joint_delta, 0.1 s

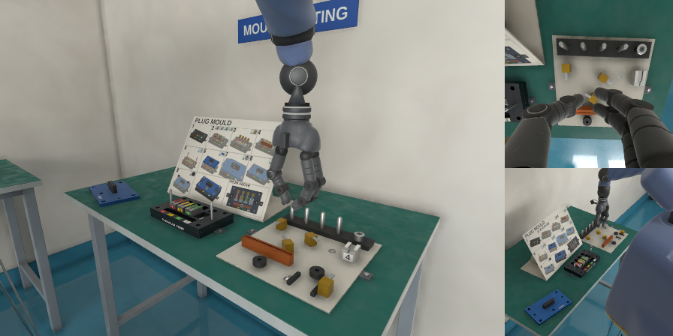R joints 109 45 -126 98 -66 10 -146, 784 -373 901, -1 0 -100, 29 -96 -1, 15, tips 0 -19 177, 15 18 178, -15 18 178. Torso joints 709. Base. Camera 378 -854 1136, 51 82 -26, 85 -53 -1

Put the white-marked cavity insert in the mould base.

R493505484431506516432501t500500500i500499500m500500500
